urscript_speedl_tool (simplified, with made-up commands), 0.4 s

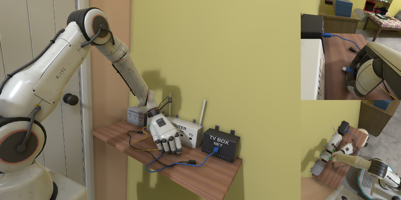R 141 410 697, 36 93 11, 31 0 -95, 1, tips 24 49 154, 26 82 156, 9 61 95, -14 58 85, -30 57 76. Base. Camera 1228, 1 23 97, 100 -5 0

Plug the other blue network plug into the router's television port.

speedl(in_tool([-0.004, 0.026, -0.087, 0.05, 0.00, -0.12]), a=5)
rq_move(255)
set_thumb([0.000, -0.003, 0.002])
set_index([0.000, 0.000, 0.000])
set_middle([0.000, 0.003, -0.008])
set_ring([-0.001, 0.002, -0.008])
set_little([-0.001, 0.002, -0.006])
set_base([0.000, 0.000, 0.000])
